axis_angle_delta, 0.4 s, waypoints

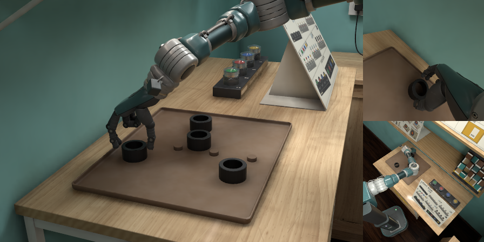R 501 -623 40, 0 0 -100, 41 -91 0, 65, tips 15 7 125, 24 87 126, 6 87 125, -10 40 66, -22 39 59. Base. Camera 1167 64 494, -71 -58 -39, -62 78 -3

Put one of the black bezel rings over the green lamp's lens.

position: 0.0 0.0 -1.3; rotation: -0.95 -0.31 0.00 0.1; thumb: 0.0 0.0 0.0; index: 0.0 0.0 0.0; middle: 0.0 0.0 0.0; ring: 0.0 0.0 0.0; little: 0.0 0.0 0.0
base: 0.0 0.0 0.0
